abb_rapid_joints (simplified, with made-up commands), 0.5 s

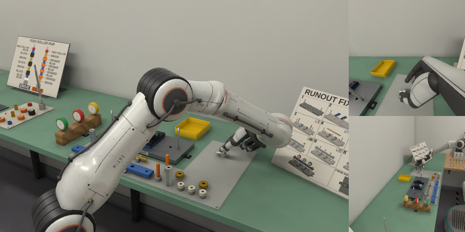R joints 31 39 83 46 71 -71, 728 -129 35, 0 70 -71, 100 -1 0, 20, tips 21 37 177, 21 96 178, 9 62 105, -14 57 94, -30 55 85. Torso joints 373. Base. Camera -307 -487 651, 79 45 -42, 49 -87 0
MoveAbsJ [31.2,38.9,83.0,45.7,70.8,-71.1], v10, fine, tool0;
g_MoveTo 20.0;
Set_thumb [20.8,37.3,176.6];
Set_index [21.3,95.7,177.7];
Set_middle [9.0,61.6,105.1];
Set_ring [-13.8,56.9,94.0];
Set_little [-30.0,55.2,84.7];
Set_torso [373.1];
Set_base [0.0,0.0,0.0];

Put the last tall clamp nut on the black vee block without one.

MoveAbsJ [31.3,39.3,83.6,46.7,70.5,-71.5], v10, fine, tool0;
g_MoveTo 20.4;
Set_thumb [20.9,37.1,176.7];
Set_index [21.1,95.1,177.5];
Set_middle [8.6,62.3,104.7];
Set_ring [-13.9,57.0,94.1];
Set_little [-30.5,55.5,84.5];
Set_base [-0.2,-0.1,0.0];
